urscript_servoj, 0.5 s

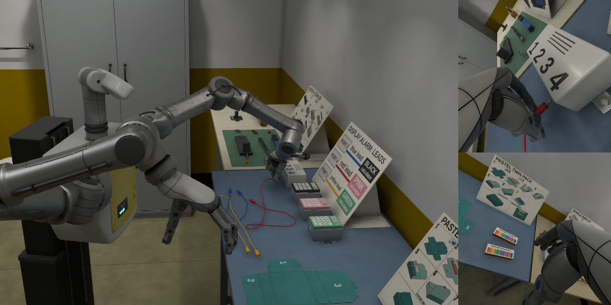R joints 70 120 -47 109 -69 71 -164, 442 -448 378, 0 0 -100, 100 0 0, 104, tips 9 -10 133, 25 112 135, 6 113 135, -11 113 131. L joints 90 77 -121 67 -92 83 -74, 530 637 32, -24 -6 -97, 25 -97 0, 0, tips 18 -42 121, 19 -62 122, 7 -49 67, -11 -47 60. Torso joints 678. Base. Camera 619 -1275 886, -13 92 -36, 99 15 1
servoj([1.2177, 2.1000, -0.8121, 1.8973, -1.2124, 1.2438, -2.8702]) # right
rq_move(0) # right
set_thumb([0.009, -0.010, 0.133]) # right
set_index([0.025, 0.112, 0.135]) # right
set_middle([0.006, 0.113, 0.135]) # right
set_ring([-0.011, 0.113, 0.131]) # right
servoj([1.5636, 1.3414, -2.1199, 1.1750, -1.6003, 1.4498, -1.2993]) # left
rq_move(255) # left
set_thumb([0.018, -0.042, 0.121]) # left
set_index([0.019, -0.062, 0.122]) # left
set_middle([0.007, -0.049, 0.067]) # left
set_ring([-0.011, -0.047, 0.060]) # left
set_torso([0.678])
set_base([0.000, 0.000, 0.0000])

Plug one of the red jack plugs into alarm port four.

set_middle([0.007, 0.113, 0.135]) # right
servoj([1.5571, 1.3405, -2.1193, 1.1806, -1.6038, 1.4388, -1.2903]) # left
set_thumb([0.019, -0.053, 0.117]) # left
set_index([0.021, -0.052, 0.118]) # left
set_middle([0.007, -0.048, 0.067]) # left
set_ring([-0.011, -0.047, 0.059]) # left
set_base([0.000, 0.000, -0.0001])
